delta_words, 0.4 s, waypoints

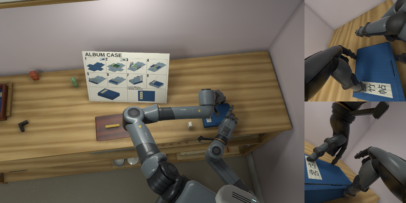R 391 1358 467, 40 67 63, 35 -74 57, 67, tips 17 -9 122, 29 105 124, 6 43 75, -13 40 67. L 329 1388 547, -7 100 -5, -79 -9 -60, 56, tips 17 2 124, 28 -96 125, 6 -44 75, -13 -40 67. Base. Camera 2209, 0 93 38, 100 0 0

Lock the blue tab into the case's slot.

R down 1 away 1 tipaway 0 close 1t500500499i500501499m500500500r500499500 L right 1 down 1 away 1 tipnear 1 tipleft 2 close 6t501495501i500502500r500500500 B500500500
